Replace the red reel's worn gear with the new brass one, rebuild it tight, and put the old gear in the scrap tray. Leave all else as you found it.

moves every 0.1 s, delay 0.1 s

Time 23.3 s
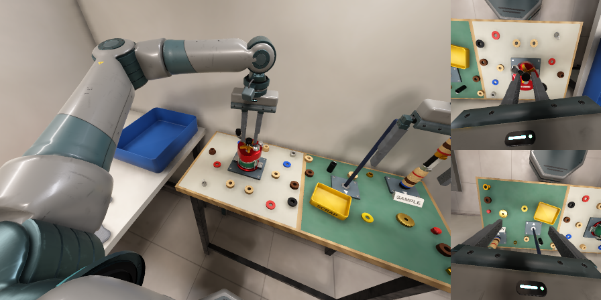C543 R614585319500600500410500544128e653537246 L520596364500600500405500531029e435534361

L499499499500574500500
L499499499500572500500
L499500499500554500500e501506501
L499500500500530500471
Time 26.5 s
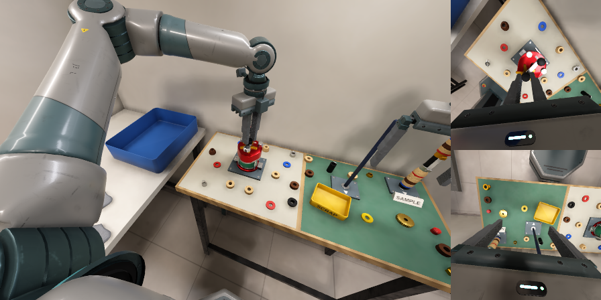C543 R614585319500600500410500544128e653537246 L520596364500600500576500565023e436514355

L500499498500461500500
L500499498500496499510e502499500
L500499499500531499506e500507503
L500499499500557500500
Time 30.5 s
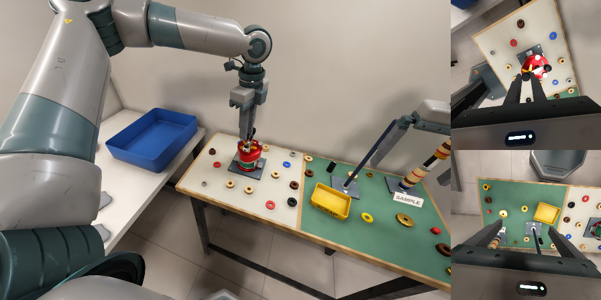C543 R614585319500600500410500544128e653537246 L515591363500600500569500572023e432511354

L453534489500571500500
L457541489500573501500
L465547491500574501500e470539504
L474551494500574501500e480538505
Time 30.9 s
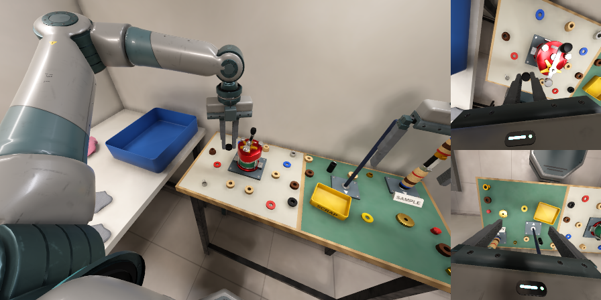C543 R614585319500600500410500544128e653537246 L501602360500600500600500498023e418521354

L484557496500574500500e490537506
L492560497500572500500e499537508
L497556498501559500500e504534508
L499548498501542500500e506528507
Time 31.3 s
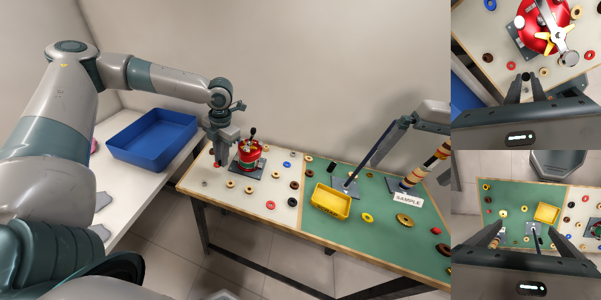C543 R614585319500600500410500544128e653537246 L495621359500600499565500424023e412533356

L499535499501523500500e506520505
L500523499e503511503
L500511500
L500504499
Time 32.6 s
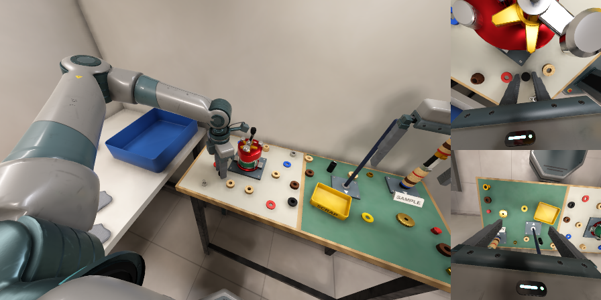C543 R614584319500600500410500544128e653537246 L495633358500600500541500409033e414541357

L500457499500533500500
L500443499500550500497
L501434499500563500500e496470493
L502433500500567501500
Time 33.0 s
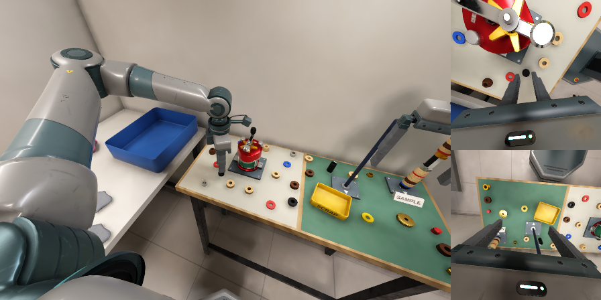C543 R614584319500600500410500544128e653537246 L495622359501600500512500401030e412536356

L510437501500569501500
L519443503500570501500
L533452506500571500500e534483506
L546461509500572500500e545485509
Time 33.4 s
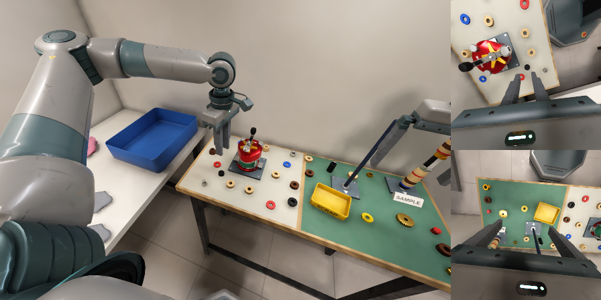C543 R614585319500600500410500544128e653537246 L498601359500600500438500422030e413528355

L552473510500570500500
L551485510500566500500
L538504507500558500500
L524522505501549499500e525519509
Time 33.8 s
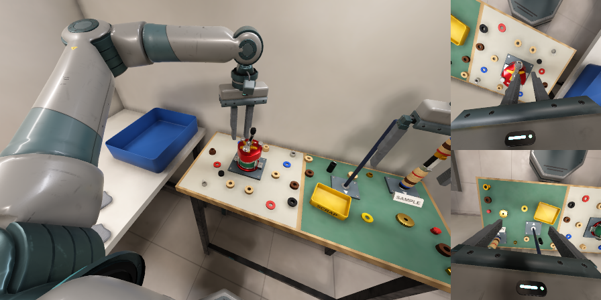C543 R614585319500600500410500544128e653537246 L514590363499600499400499491030e429524358

L510530501501533499500
L503528500
L500518499
hold
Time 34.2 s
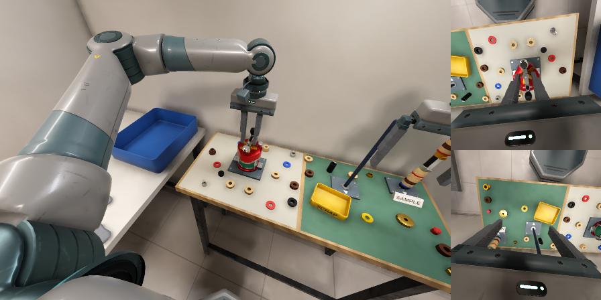C543 R614585319500600500410500544128e653537246 L520598364500600500407500536030e435530360

hold
hold
L500499499500500500470
hold
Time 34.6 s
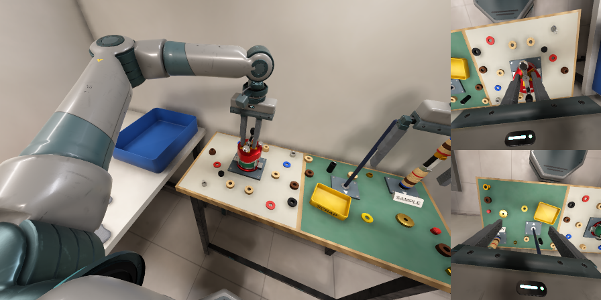C543 R614585319500600500410500544128e653537246 L520601364500600500407500536030e435532361

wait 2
L499498500
L499491500
L499481500500499500500
L497472500500483500500
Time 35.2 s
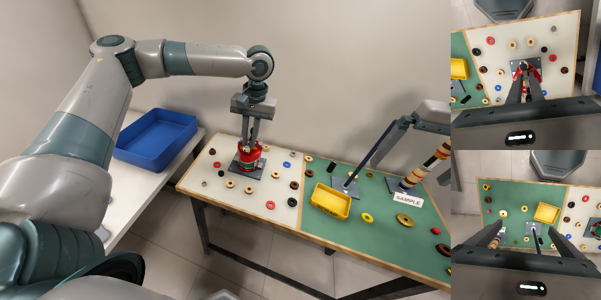C543 R614585319500600500410500544128e653537246 L520600364500600500407500536019e435532361

L494469499500462500500e496479494
L486476498500443500500e488480493
L478486498500433500500e480483492
L468499498500429500500e471490492
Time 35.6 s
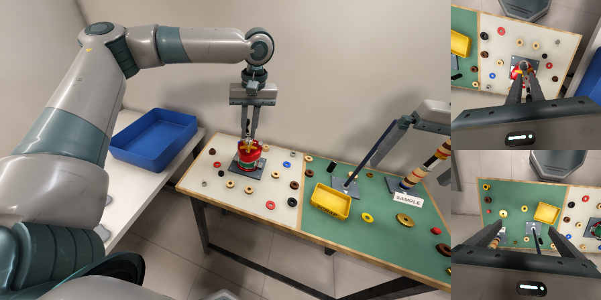C543 R614585319500600500410500544128e653537246 L517591364500600500400500494019e433525359

L462508498500428500500e466496492
L459513498500428500500e462499491
L458515497500427500500e463503491
L458515497500427500500e464504490
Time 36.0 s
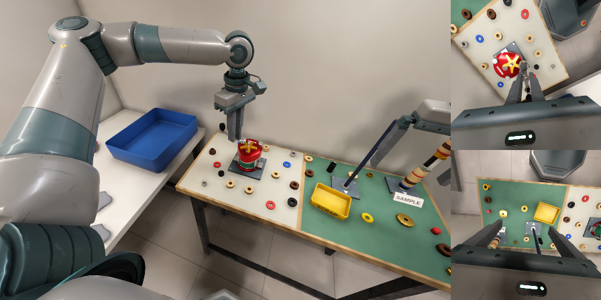C543 R614585319500600500410500544128e653537246 L505594364501600500438501422019e422523356

L458515497499427501500e464504489
L460516497499427500500e465504488
L463518498499427500500e469506489
L467521497500427501500e473508491
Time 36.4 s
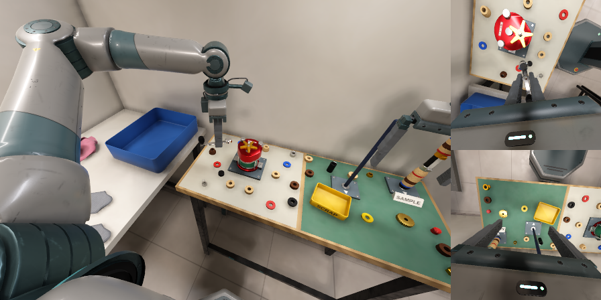C543 R614585319500600500410500544128e653537246 L492599363501600500517500402019e409524352

L471523498500427501500e478510493
L476527498500428501500e482511495
L480530498500427500500e485511496
L485533498500428500500e490510498
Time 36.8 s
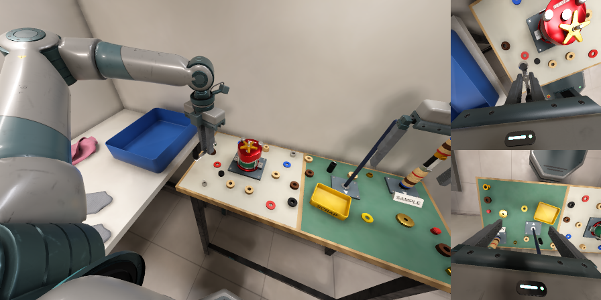C543 R614585319500600500410500544128e653537246 L482608362500600500585500447019e400527349

L488535498500427500500e494511500
L493537499500428500500e499512503
L496539499500429500500e504516506
L498539499500440500500e506516507
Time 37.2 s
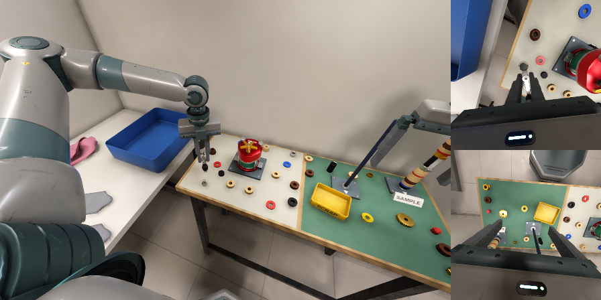C543 R614585319500600500410500544128e653537246 L479620362500600500596500528019e398530348

L499538499500454500500e506515507
L500532499501471500500
L500524499
L501513499
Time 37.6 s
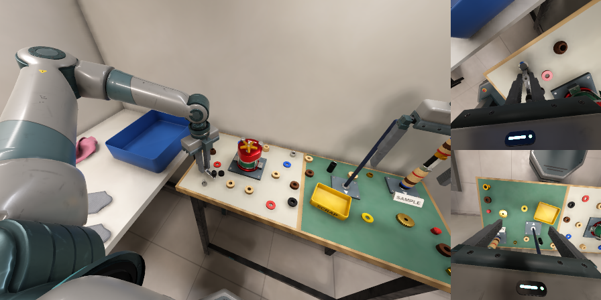C543 R614585319500600500410500544128e653537246 L478633362499600500569501572019e399535350

L500506499
hold
hold
L499500499500500500512
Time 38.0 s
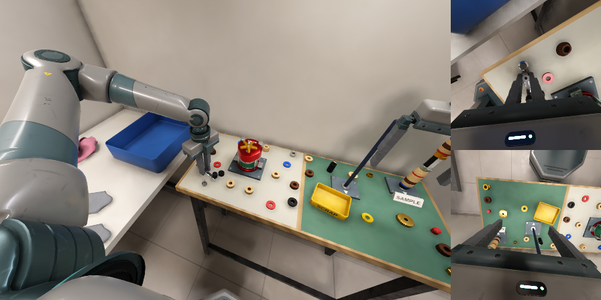C543 R614585319500600500410500544128e653537246 L479635362500600500568500574019e400537351

hold
hold
L500500499
L500497499500501500500
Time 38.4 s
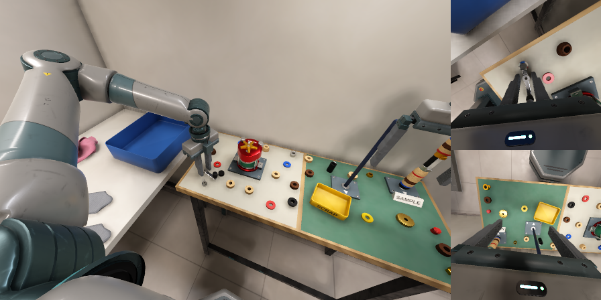C543 R614585319500600500410500544128e653537246 L478635362500600500568500574031e400537351

L500489499500506500500
L502479499500517500500
L508471500500536500500
L515468500500554500540e512485503
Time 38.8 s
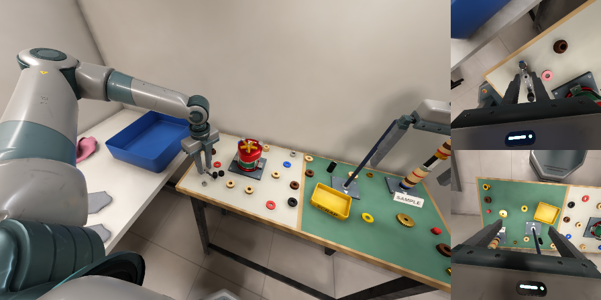C543 R614585319500600500410500544128e653537246 L479631362500600500575500566031e399536350

L521468501500565500540e517483505
L525468501500569500523e523485507
L527469501500571500500e523486507
L527470501500571500500e526489508
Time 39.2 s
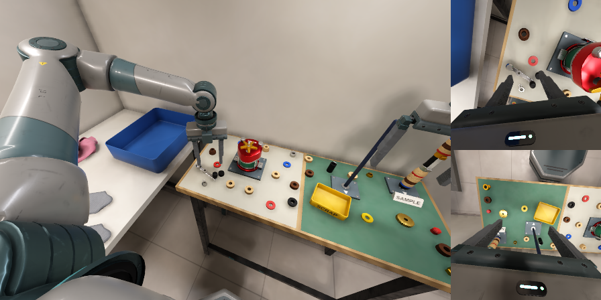C543 R614585319500600500410500544128e653537246 L485621363500600500600500499072e403531351

L528470501500571500500e525488507
L527470501500571500500e525490507
L528470501500571500500e525492507
L527470501500571500500e524491506
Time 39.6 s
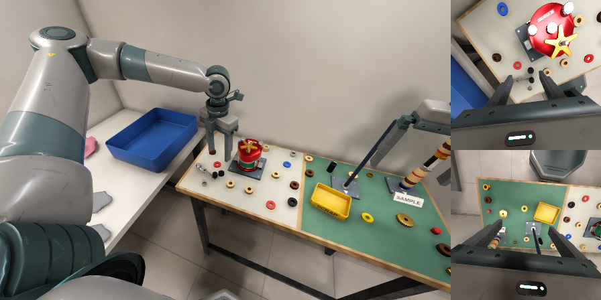C543 R614585319500600500410500544128e653537246 L495611364500600500567500426072e411527354

L527470501501571500500
L527470501500571500500
L527470501500571500500e526495506
L527470501500571500500e527495505
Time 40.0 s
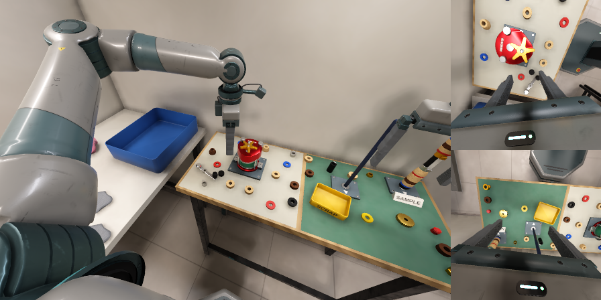C543 R614585319500600500410500544128e653537246 L504601364500600500491500400072e419524356

L528470501500571499500e527494504
L527471501500570499500e526496504
L525475501500570499500e526500505
L522481501501570500500e524503505
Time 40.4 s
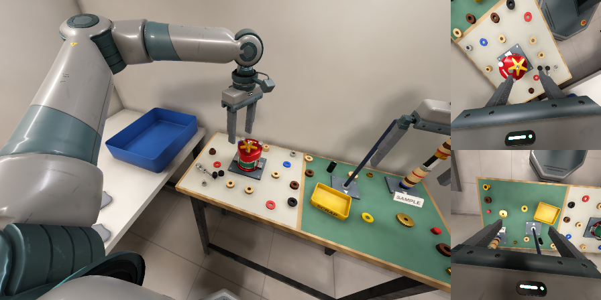C543 R614585319500600500410500544128e653537246 L513591365500600499421500438072e427522357

L518491500501570500500e521509506
L515501500501570500500e517513506
L511512500500570500500e512519507
L507521500500565500500e508522507
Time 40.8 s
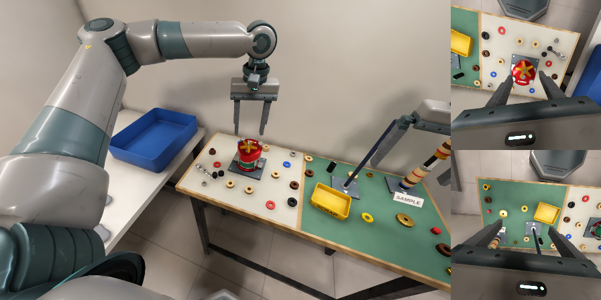C543 R614585319500600500410500544128e653537246 L520589365500600500401500515072e434524359

L503530500500548500500
L501534499500529499500
L499531499500513499500
L499523499
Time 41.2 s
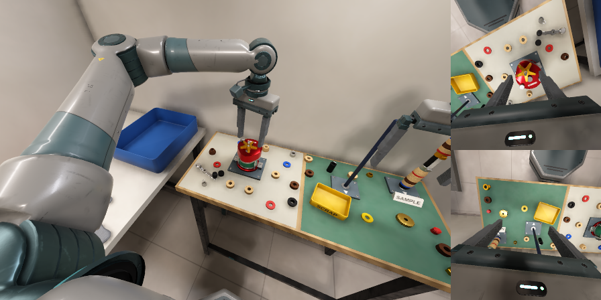C543 R614585319500600500410500544128e653537246 L521599365500600500422500563072e436531361

L499513499
hold
hold
hold
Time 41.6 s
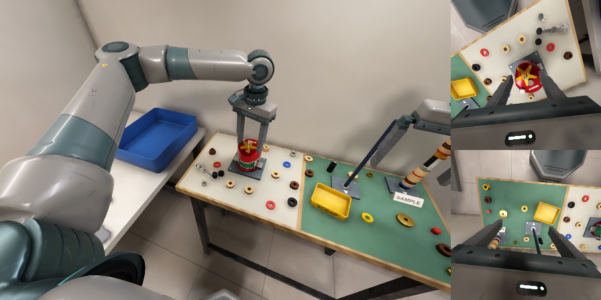C543 R614585319500600500410500544128e653537246 L521604365500600500424500565072e436535361

L499499500500500500460
L499499500500500500460
L500499499500500500490
L500499499500500500490
L500499499500499500490
L499499500500483500500
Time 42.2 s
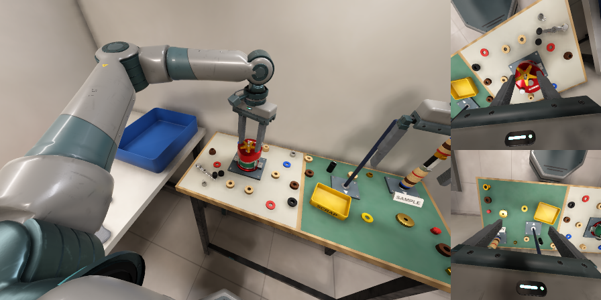C543 R614585319500600500410500544128e653537246 L521604365500600500424500565059e436535361

L498498500500460500500e501494499
L496498501500438500500
L496498500500428500500e499490498
L496498500500426500500e499491498
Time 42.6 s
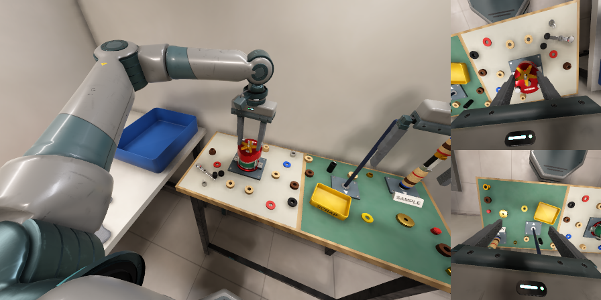C543 R614585319500600500410500544128e653537246 L521604366500600500406500535059e435534361

L496498499500426500500e500491498
L496498498500426500500e501491498
L496498497500426500500e501491498
L497498497500426500500e500488497
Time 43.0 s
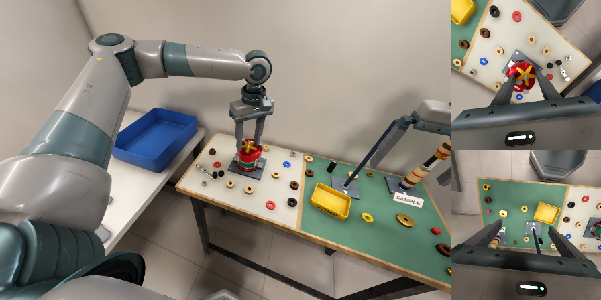C543 R614585319500600500410500544128e653537246 L519604366500600500412500452059e435530360

L497498496500426500500
L498498496500426500500
L499498496500426500500e503491498
L500498496500426500500e504488497
